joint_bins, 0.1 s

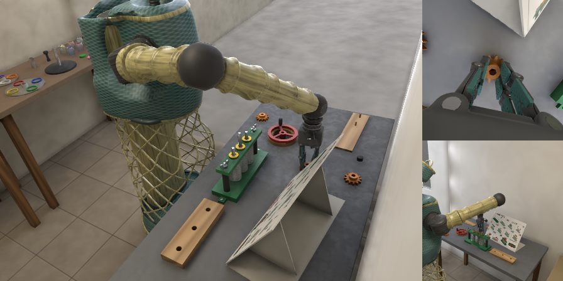R joints 110 24 49 103 -80 -60 -28, 724 -76 35, 2 -9 -100, -99 -14 -1, 24. Torso joints 644. Base. Camera 982 -1028 862, -47 65 -59, 85 52 -10

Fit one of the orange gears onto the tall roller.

131 131 131 130 129 124 128 1 129 128 128 128
